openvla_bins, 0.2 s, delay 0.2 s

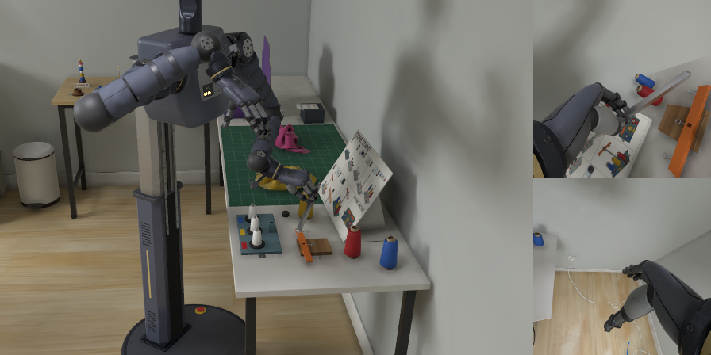R -52 -123 1545, -2 91 42, 87 23 -43, 96, tips 15 -12 123, 21 106 124, 4 106 125, -13 107 122, -28 104 102. L 147 77 2109, 54 74 40, -74 20 64, 5, tips 16 -38 124, 24 -58 126, 6 -58 125, -10 -42 56, -22 -42 51. Base. Camera 1903, 2 -91 -42

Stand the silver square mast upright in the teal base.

128 128 128 128 128 128 255 128 128 128 128 128 128 128 128 128 128 128 128 128 128 128 118 111 138 154 150 106 0 128 128 128 128 128 128 128 128 128 128 128 128 128 128 128 128 128 128
